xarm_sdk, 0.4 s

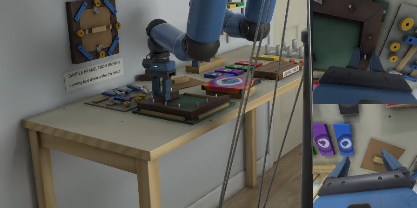R 443 -426 79, 0 0 -100, 0 100 0, 94. L 435 -81 31, 0 1 -100, 98 -18 0, 31. Base. Camera -394 1396 500, 48 -83 -28, -87 -48 -6
right.set_servo_cartesian([443.0, -426.4, 78.9, -180.0, 0.0, -179.9])
right.set_gripper_position(850)
left.set_servo_cartesian([434.9, -80.7, 31.0, -180.0, -0.4, 79.6])
left.set_gripper_position(277)
base.move(0.0, 0.0, 0.0)

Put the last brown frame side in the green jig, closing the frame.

right.set_servo_cartesian([445.3, -426.4, 78.5, -180.0, 0.0, -179.4])
right.set_gripper_position(488)
left.set_servo_cartesian([435.1, -80.8, 33.2, -179.9, -0.8, 79.6])
left.set_gripper_position(412)
base.move(-0.1, 0.1, 0.0)
